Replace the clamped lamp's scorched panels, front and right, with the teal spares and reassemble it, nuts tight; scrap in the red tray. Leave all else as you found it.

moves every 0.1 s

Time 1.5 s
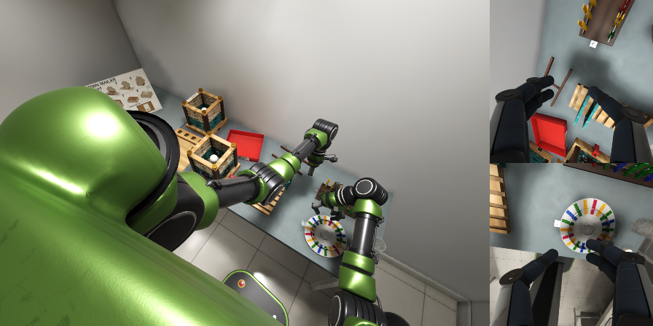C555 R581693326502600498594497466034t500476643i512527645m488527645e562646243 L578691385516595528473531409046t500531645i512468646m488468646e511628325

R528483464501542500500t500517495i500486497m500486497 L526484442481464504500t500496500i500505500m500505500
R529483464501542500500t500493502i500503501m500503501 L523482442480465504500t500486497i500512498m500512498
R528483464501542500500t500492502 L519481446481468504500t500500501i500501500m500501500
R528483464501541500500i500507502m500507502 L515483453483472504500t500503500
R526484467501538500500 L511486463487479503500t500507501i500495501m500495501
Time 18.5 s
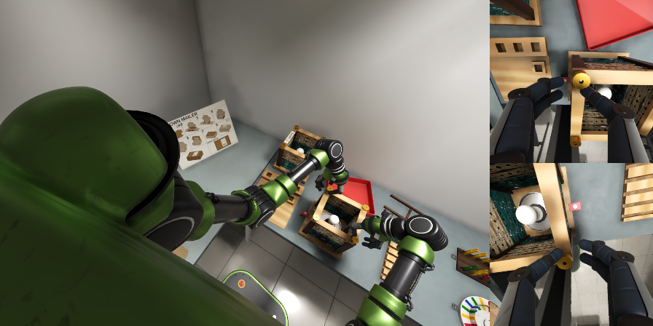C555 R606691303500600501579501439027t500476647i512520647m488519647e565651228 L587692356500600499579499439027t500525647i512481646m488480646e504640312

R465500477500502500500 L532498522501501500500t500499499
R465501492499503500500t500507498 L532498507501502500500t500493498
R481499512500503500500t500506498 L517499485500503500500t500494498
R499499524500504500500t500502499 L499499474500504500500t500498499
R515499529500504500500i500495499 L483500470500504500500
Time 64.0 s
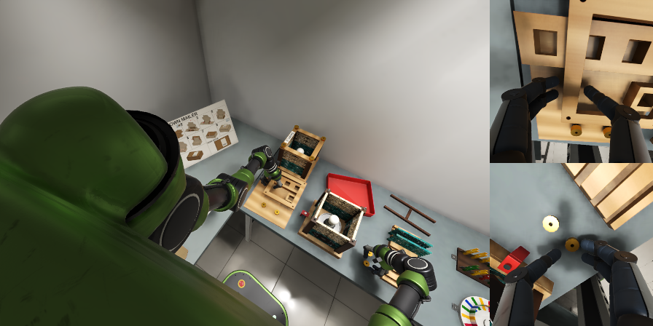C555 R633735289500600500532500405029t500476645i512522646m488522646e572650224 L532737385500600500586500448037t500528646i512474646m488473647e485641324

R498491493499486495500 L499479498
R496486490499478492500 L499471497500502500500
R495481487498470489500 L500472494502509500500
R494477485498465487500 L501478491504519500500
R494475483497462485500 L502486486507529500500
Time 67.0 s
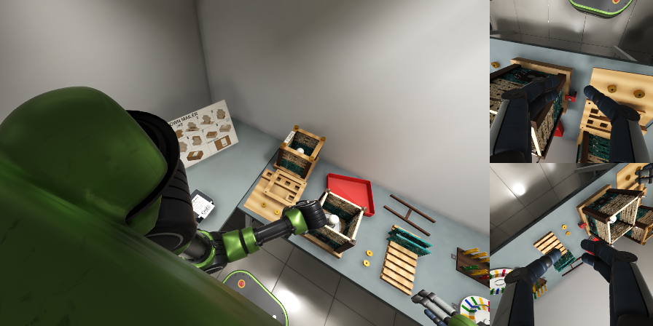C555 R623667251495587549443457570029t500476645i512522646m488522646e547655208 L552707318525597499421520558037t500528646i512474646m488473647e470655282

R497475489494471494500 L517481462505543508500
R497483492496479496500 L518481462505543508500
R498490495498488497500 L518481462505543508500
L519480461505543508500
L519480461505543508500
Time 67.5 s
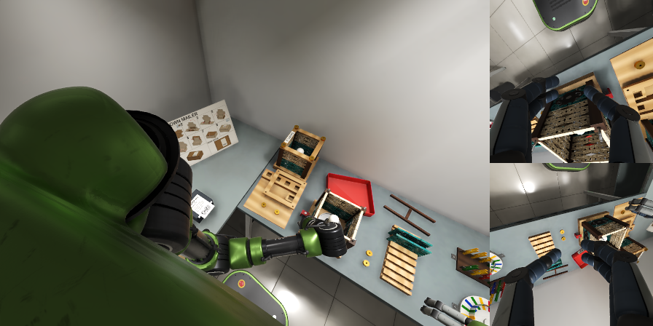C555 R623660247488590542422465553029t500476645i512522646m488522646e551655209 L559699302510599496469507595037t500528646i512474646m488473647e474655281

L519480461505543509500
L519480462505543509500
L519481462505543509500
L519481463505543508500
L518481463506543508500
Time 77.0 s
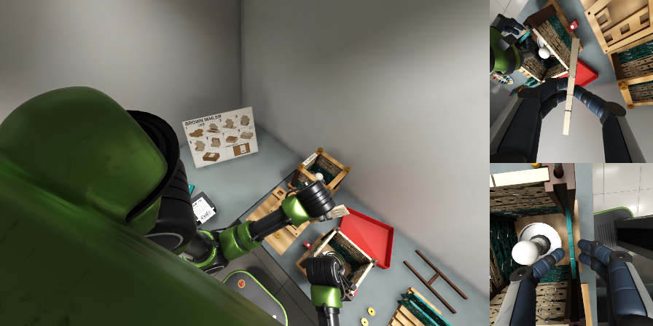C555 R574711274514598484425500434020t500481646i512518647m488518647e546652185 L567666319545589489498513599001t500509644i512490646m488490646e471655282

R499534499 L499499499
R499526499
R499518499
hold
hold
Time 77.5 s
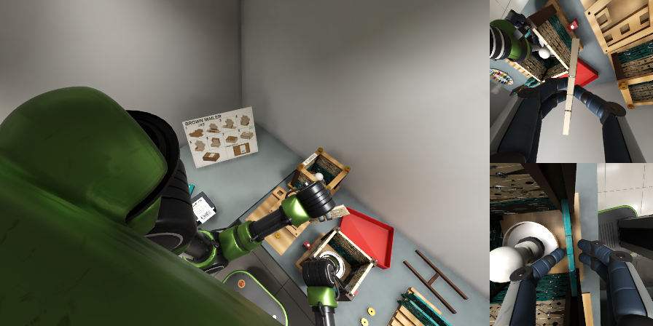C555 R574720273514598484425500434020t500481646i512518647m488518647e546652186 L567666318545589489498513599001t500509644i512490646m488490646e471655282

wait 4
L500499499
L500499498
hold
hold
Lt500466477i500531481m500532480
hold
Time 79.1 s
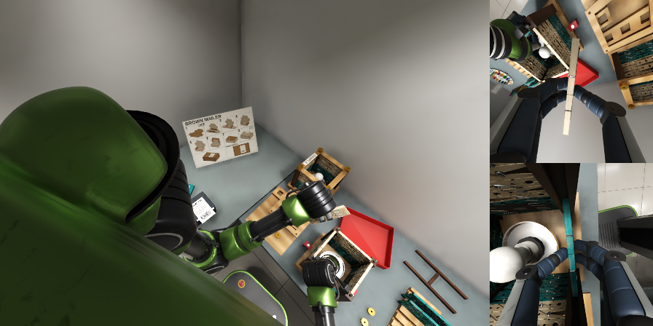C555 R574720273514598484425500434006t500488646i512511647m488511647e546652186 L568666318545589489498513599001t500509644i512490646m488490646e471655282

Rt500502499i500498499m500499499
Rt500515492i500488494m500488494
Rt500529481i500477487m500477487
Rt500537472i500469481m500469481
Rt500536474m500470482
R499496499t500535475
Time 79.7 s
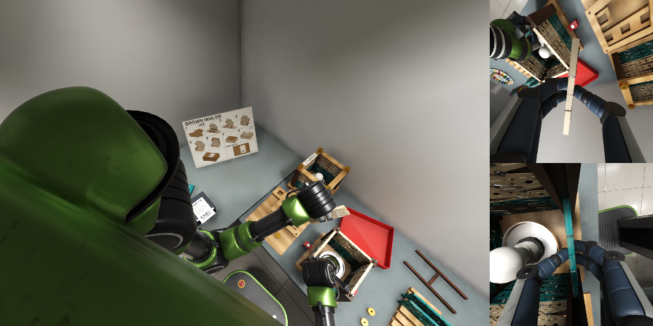C555 R574720273514598484425500434002t500491644i512510646m488510646e546652185 L567666318545589489498513599001t500509644i512490646m488490646e471655282

R499490499
R499479499
R499466499
R499454499
R499447500
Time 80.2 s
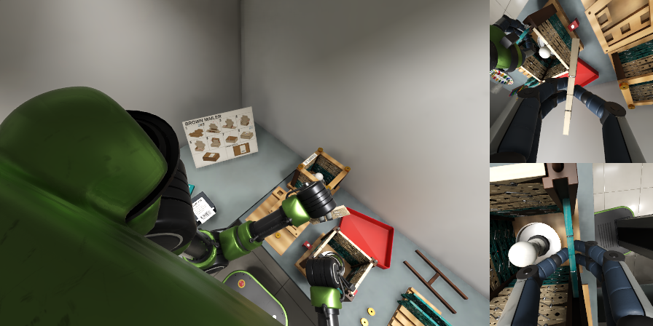C555 R574709273514598484425500434002t500491644i512510646m488510646e546652184 L567666318545589489498513599001t500509644i512490646m488490646e471655282

R499443500
R499442500
R499444499
R499448499
R499455499
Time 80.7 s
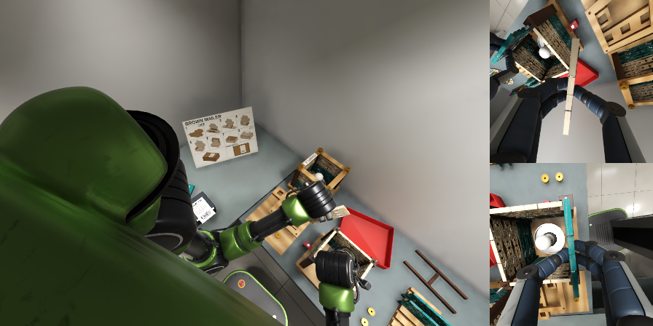C555 R574686273514598485425500434002t500491644i512510646m488510646e547653187 L568666318545589489498513599001t500509644i512490646m488490646e471655282

R499462500 Lt500467478
R502469500501503502500
R507475502504508505500
R514480507507515509500
R523483512510523513500
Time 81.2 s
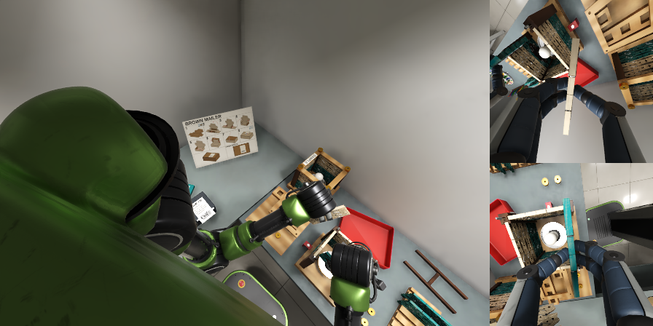C555 R576675275505599488418498442001t500491644i512510646m488510646e546654192 L568666318545589489498513599001t500509644i512490646m488490646e471655282

R532484517511529517500
R538486522511534519500
R543489525509536519500
R545492527508537519500
R547495528507537519500
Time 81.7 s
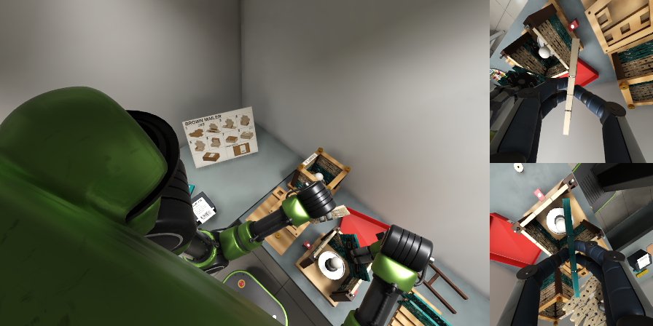C555 R592670285477597507403478486001t500491644i512510646m488510646e550655211 L567666318545589489498513599001t500509644i512490646m488490646e471655282

R547497529507537519500
R547499529507537519500
R547502529506538518500
R546507529505538518500t500534476 Lm500533479
R545513529504538518500
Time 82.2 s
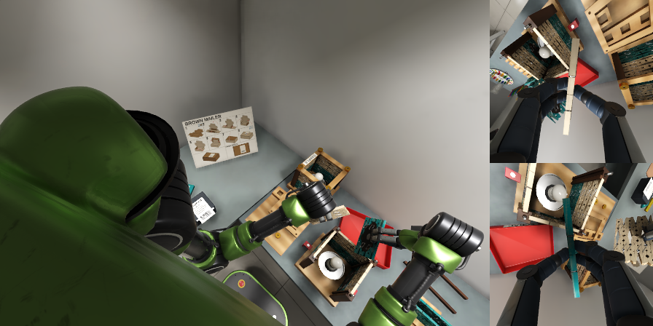C555 R611671299461586533419451533001t500491644i512510646m488510646e565652227 L567666318545589489498513599001t500509644i512490646m488490646e471655282

R543521528504539517500
R541530526504539516500
R537539523503539515500
R533547521502538514500
R528554518502537512500
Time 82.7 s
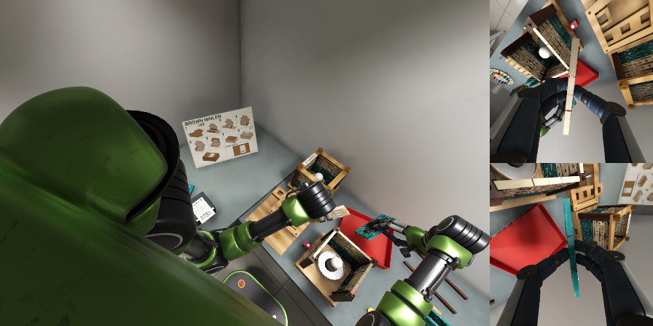C555 R626684309466576555456436563001t500491644i512510646m488510646e575647232 L567666318545589489498513599001t500509644i512490646m488490646e471655282

R524559516502536511500
R520562512502534510500
R516563510502532509500
R512561507502529507500
R506557504502525505500
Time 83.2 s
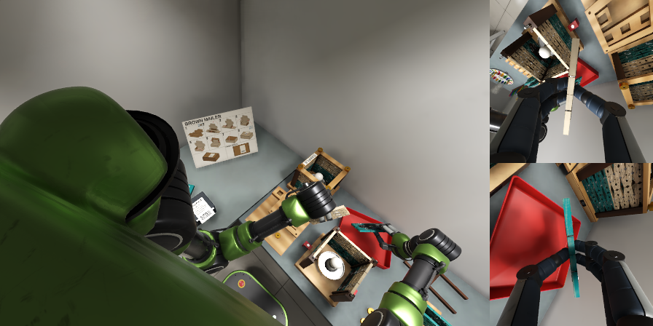C555 R636712315486571570503430572001t500491644i512510646m488510646e579646234 L567666318545589489498513599001t500509644i512490646m488490646e471655282

R502547501502520503500
R500533500501514502500
R499520500501508501500
hold
hold
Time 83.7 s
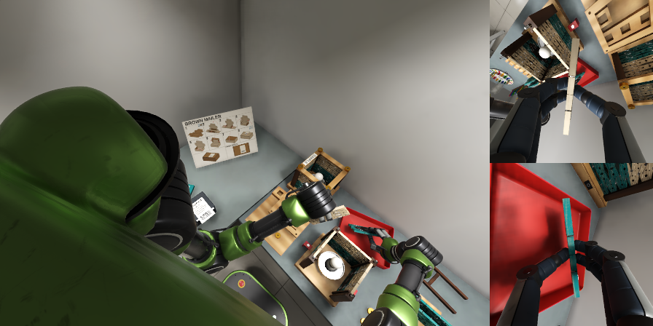C555 R637723316496569572517429569001t500491644i512510646m488510646e579645234 L567666318545589489498513599001t500509644i512490646m488490646e471655282

Lt500468479i500532480m500533478
hold
hold
R499505499t500533477i500469481m500469482
R499512499
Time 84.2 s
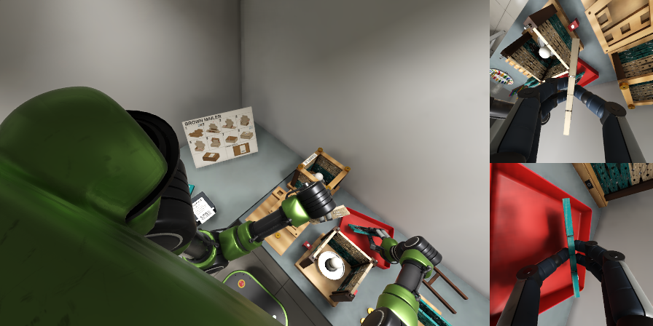C555 R637724316496569572516429569001t500491644i512510646m488510646e579645234 L567666318545589489498513599001t500509644i512490646m488491646e471655282

R500519499
R500523499
R499523499
R499520499
R499512499
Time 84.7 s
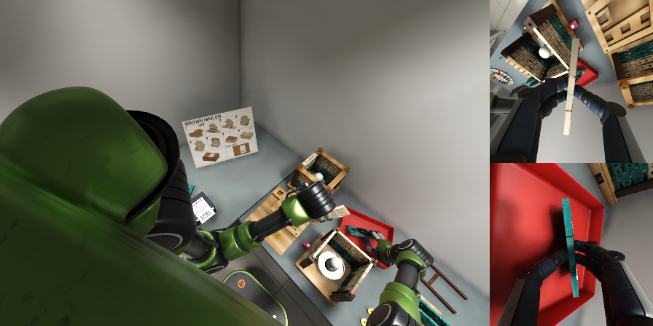C555 R638733316496569572516429568002t500491644i512509646m488510646e583643238 L567666318545589489498513599001t500509644i512490646m488491646e471655282

hold
hold
hold
hold
R499499500500500500500
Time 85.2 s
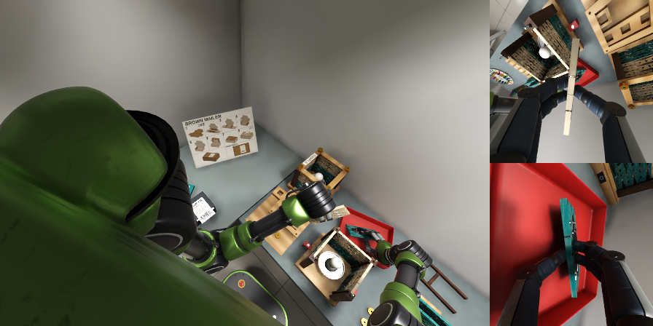C555 R638734316496569573516429568002t500490645i512508645m488509646e584642238 L567666318545589489498513599001t500509644i512490646m488491646e471655282

hold
R499499499
hold
R499499499500500500500
hold
Rt500535476i500471483
hold
Rt500533477i500472484m500471483
R499500500t500517491i500486493m500485493
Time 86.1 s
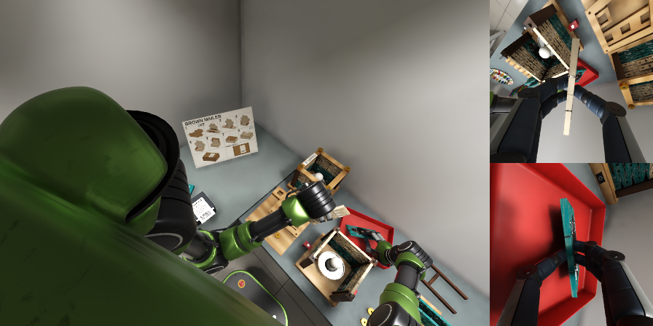C555 R638734315496568573516428568002t500490645i512508645m488509646e584643237 L567666318545589489498513599001t500509644i512490646m488491646e471655282

R498501500498501501500t500499500i500499500m500499500
R498502500t500499500i500502500m500502500
Rt500499499i500503500m500503500
Rt500498499i500504500m500504500
Rt500494499i500508500m500507500
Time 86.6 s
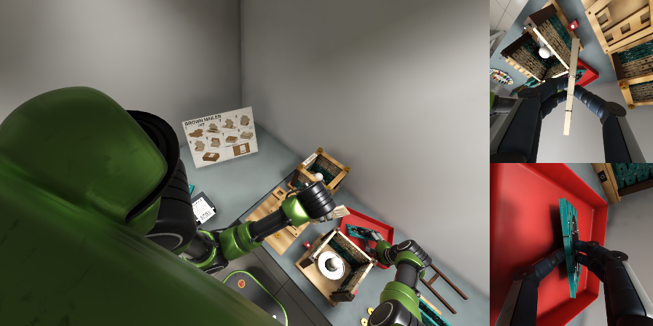C555 R637735315496569572517429569010t500485645i512512645m488513646e584642238 L567666318545589489498513599001t500509644i512490646m488491646e471655282

R499498500t500493501i500507501m500507501
Rt500496501
Rt500498501i500503501
Rt500499500
R499495500
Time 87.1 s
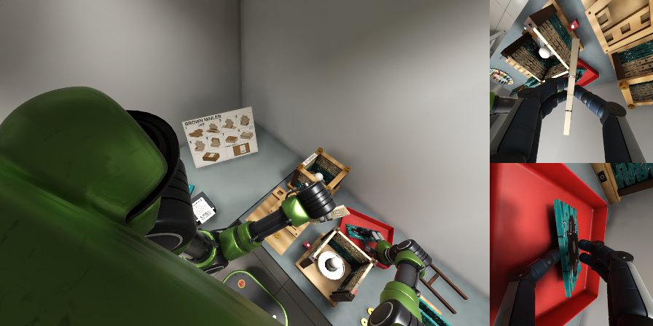C555 R637734316496569572517429569023t500479646i512518646m488519647e584642238 L567666318545589489498513599001t500509644i512490646m488491646e471655282

R499489499
R499478499
R499467499t500501500
R499463498501502501500
R501465497501506502500
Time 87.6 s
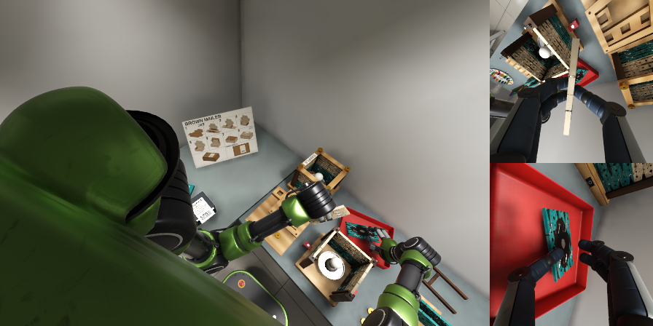C555 R638724315497569572518429568022t500479645i512519647m488519647e580645235 L567666318545589489498513599001t500509644i512490646m488491646e471655282

R503474494502514506500
R508482491504523510500
R511488485506531514500
R514491480507537516500
R514493475507539516500
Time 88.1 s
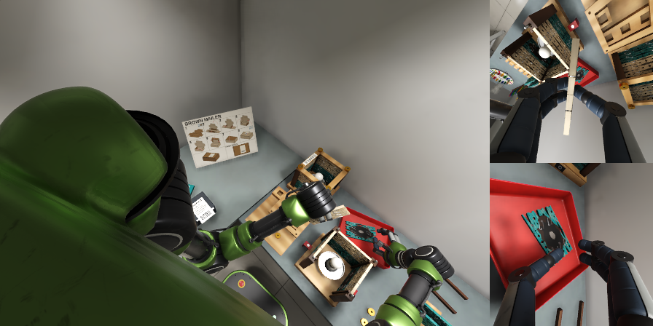C555 R642717310514565574553432550022t500480645i512519647m488519647e576648229 L567666318545589489498513599001t500509644i512490646m488491646e471655282

R514494472507541516500
R513495470507541516500
R512495469508541516500
R512495468508541515500 Lt500468480i500532479
R511496467508541515500
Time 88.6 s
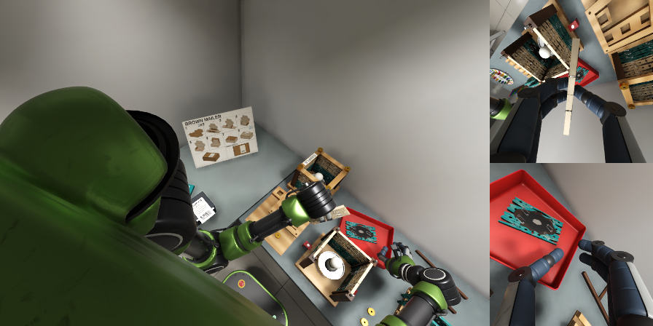C555 R649715298542565564583445501022t500480645i512519647m488519647e568652220 L567666318545589489498513599002t500509645i512491646m488491646e471655282

R510496466508541515500
R510496465508541515500
R509496465508541514500
R509496465508542514500
R508497465508542514500
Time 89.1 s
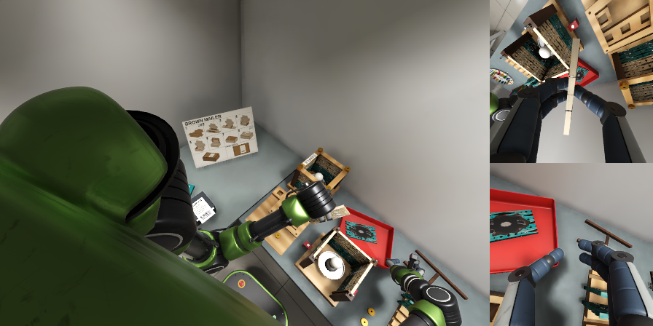C555 R654714283559570541577466446022t500480645i512519647m488519647e559654213 L567666318545589489498513599002t500509645i512491646m488491646e471655282

R508496465508542514500
R508497465508541514500
R508497465508541514500
R508497465508542514500
R508498465508542514500
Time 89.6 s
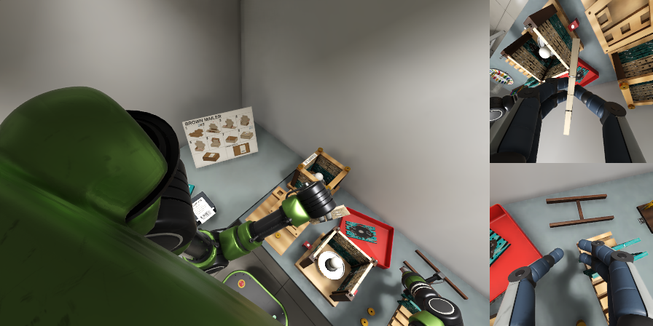C555 R658713268559579512537487408022t500480645i512519647m488519647e553655210 L567666318545589489498513599002t500509645i512491646m488491646e471655282

R507498466508542514500
R508499466508542514500
R508499467508542513500
R508500468508542513500
R508502469508541513500
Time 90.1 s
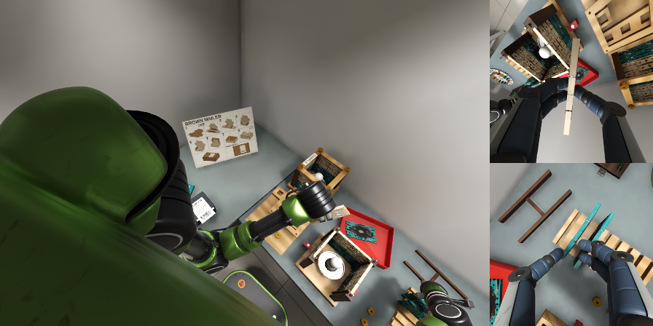C555 R662714253543590490479500402022t500480645i512519647m488519647e553655210 L567666318545589489498513599002t500509645i512491646m488491646e471655282

R508504471509541514500
R507506473508540513500
R507507477508539513500
R504508482506532511500
R503506488505524508500
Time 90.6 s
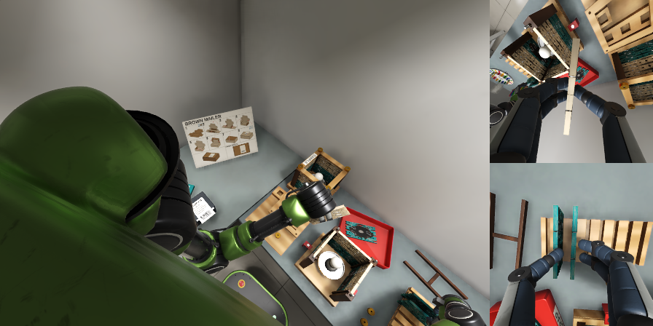C555 R664717243518597484432501427022t500480645i512519647m488519647e560654212 L567666318545589489498513599002t500509645i512491646m488491646e471655282

R501504493503515504500
hold
hold
hold
hold
R498504500t500501500m500499500
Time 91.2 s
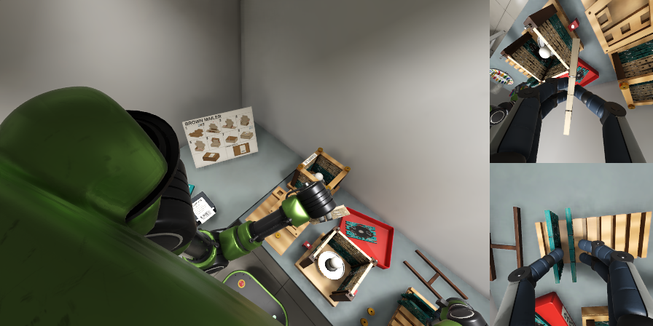C555 R665718242514598485425501434022t500480645i512519647m488519647e562654212 L567666318545589489498513599002t500509645i512491646m488491646e471655282

R498509500t500510497i500493498m500492498
R498515500t500503500i500497500m500497500
R499518500t500511496i500491497m500491497
R499519499500500501500t500498501i500501501m500501501
R499516499m500502501
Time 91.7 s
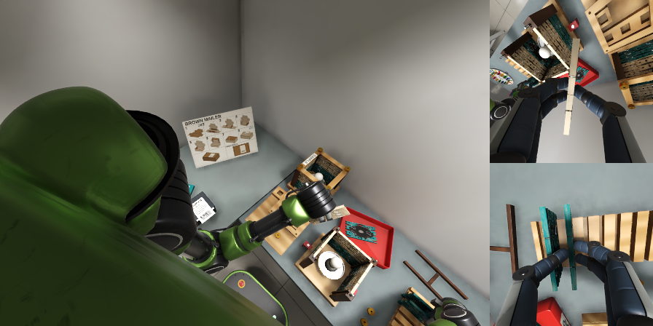C555 R664724242514598485425500434007t500488643i512512645m488512645e562654213 L567666318545589489498513599002t500509645i512491646m488491646e471655282

R499510499
Rt500497501
R499501500
hold
hold
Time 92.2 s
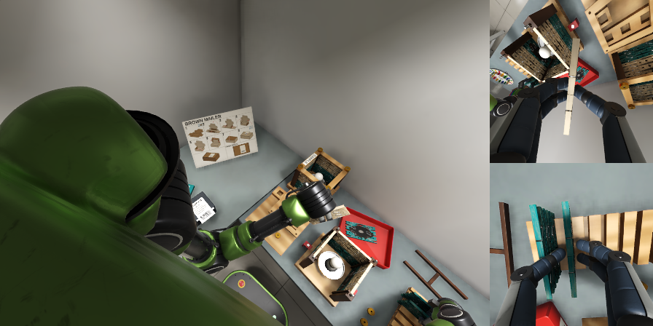C555 R664727242513598485425500434016t500483645i512516647m488515647e563654213 L567666318545589489498513599002t500509645i512491646m488491646e471655282

hold
Rt500504500i500495500m500495500
hold
Rt500505500i500495500m500495500
Rt500505500i500495500m500495500
Rt500505500i500495500m500495500
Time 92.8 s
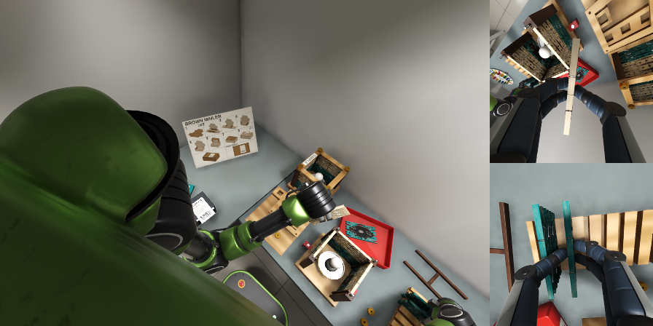C555 R664727242513598485425500434007t500487645i512511647m488511647e563654213 L567666318545589489498513599002t500509645i512491646m488491646e471655282

Rt500506498i500495498m500495498
Rt500521488i500483491m500483491
Rt500533477i500473484m500473484
R499495500t500535474i500470482m500470482
R499488500
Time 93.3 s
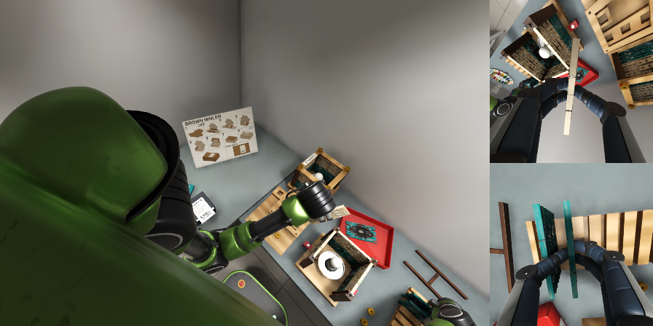C555 R664727242513598485425500434002t500490644i512509646m488509646e563654213 L567666318545589489498513599002t500509645i512491646m488491646e471655282

R499478500500500499500t500533476
R499468500i500470482m500470482
R496463500498495498500
R492465500495488496500
R487469500492478493500
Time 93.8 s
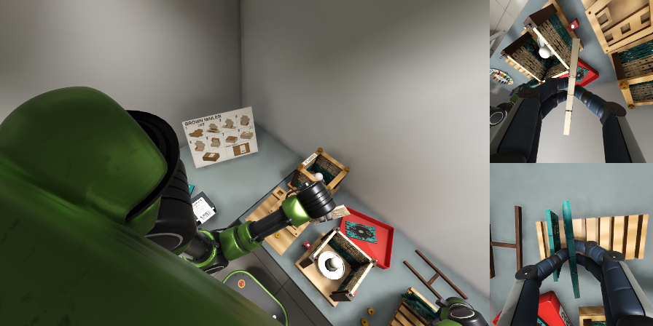C555 R664715242516597483428500430001t500491643i512509646m488509646e560654212 L567666318545589489498513599002t500509645i512491646m488491646e471655282

R483472501489470491500
R480474501486464489500
R479476502486461488500
R478478502486459487500
R478479503486459487500
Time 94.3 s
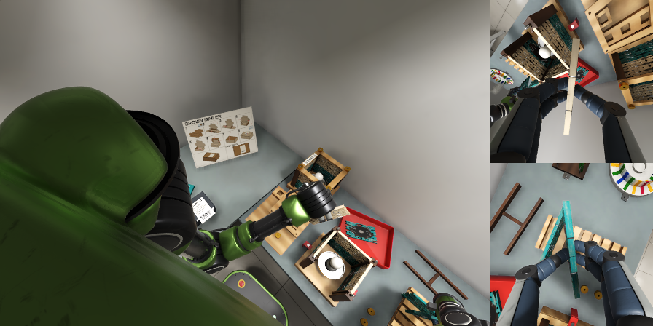C555 R658705242537591480464494407001t500491643i512509646m488509646e548655208 L567666318545589489498513599002t500509645i512491646m488491646e471655282

R477480504486459487500 Lm500533477
R477481505486459488500t500532477m500470481
R477482505487458488500
R478483506487458488500
R478483506487458488500
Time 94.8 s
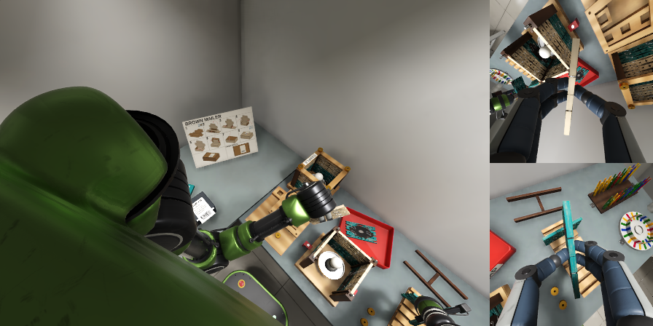C555 R648697245563577495525474407001t500491643i512509646m488509646e536654204 L567666318545589489498513599001t500509645i512491646m488491646e471655282

R477484507487459488500
R477485507487459488500
R477485507487459488500t500532478i500470481
R477485507487458488500
R477485507487458488500
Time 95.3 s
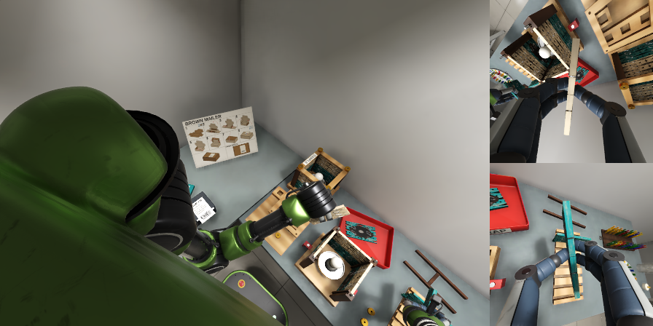C555 R640691248571568520562453437001t500491643i512509646m488509646e529653202 L567666318545589489498513599001t500509645i512491646m488491646e471655282

R476486507487458488500
R476486508487459487500
R476486508487459487500
R476487508487459487500
R475487508487459488500
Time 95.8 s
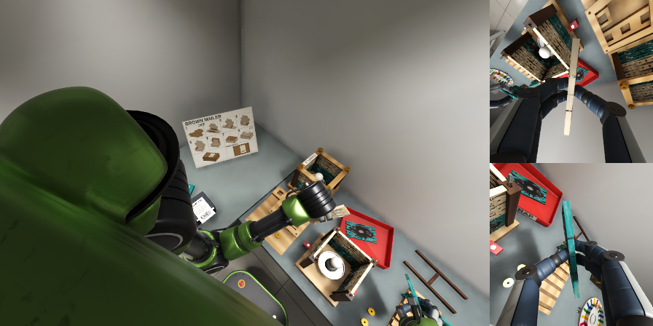C555 R630684252560561551573431497001t500491643i512509646m488509646e526652202 L567666318545589489498513599001t500509645i512491646m488491646e471655282

R474487508486459488500
R474487508487459487500
R474487509487458487500
R474488509487458487500t500531479i500469481m500469481
R474488509487459487500
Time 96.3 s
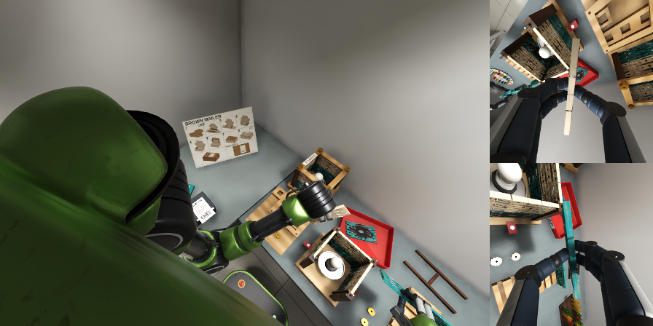C555 R619679257535564568545425548001t500491643i512509646m488509646e528653201 L567666318545589489498513599001t500509645i512491646m488491646e471655282

R474489509487459487500
R473489509487459487500
R473489510487459487500
R473489510488459487500
R473489510488459487500
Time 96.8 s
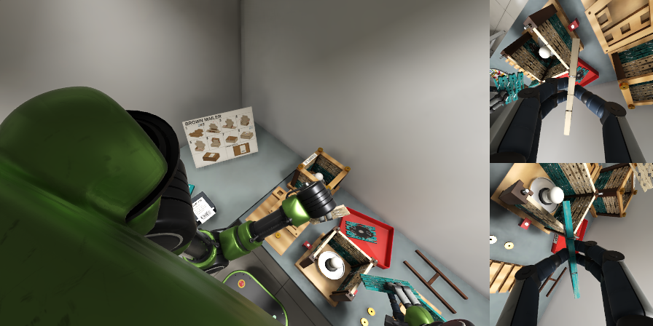C555 R607675261507573568494433574001t500491643i512509646m488509646e530653199 L567666318545589489498513599001t500509645i512491646m488491646e471655282

R473490510487459487500 Lt500468481i500532479
R473491511487459487500
R473491511487459487500
R473492511487458487500
R474493511487459487500
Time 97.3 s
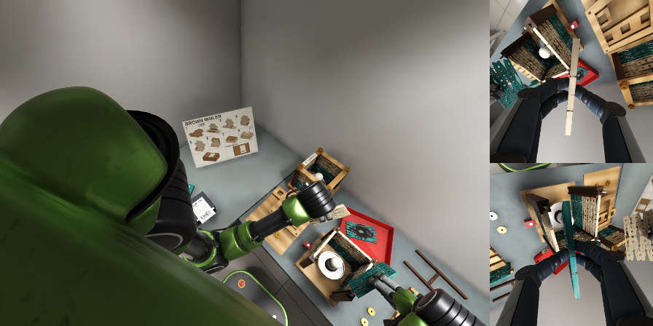C555 R596672265486585550440453564001t500491643i512509646m488509646e535654196 L567666318545589489498513599002t500510645i512491646m488491646e471655282

R475494510488461488500
R477495509489464489500
R482497507491470491500
R486498505493478493500
R491499503496487496500
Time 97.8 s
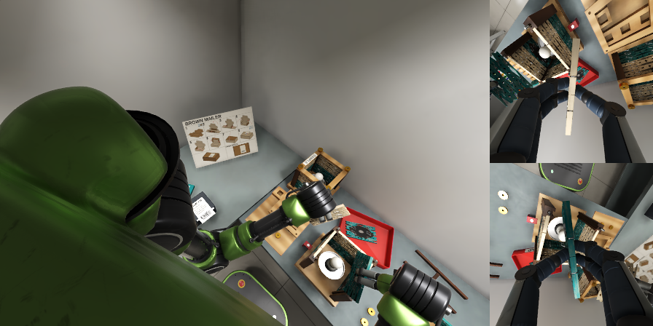C555 R587671268481594527410472533001t500491643i512509646m488509646e540654195 L567666318545589489498513599002t500510645i512491646m488491646e471655282

Rt500531480i500469480m500469480
R498499500
hold
hold
R497499500499496499500
R495499501497492497500
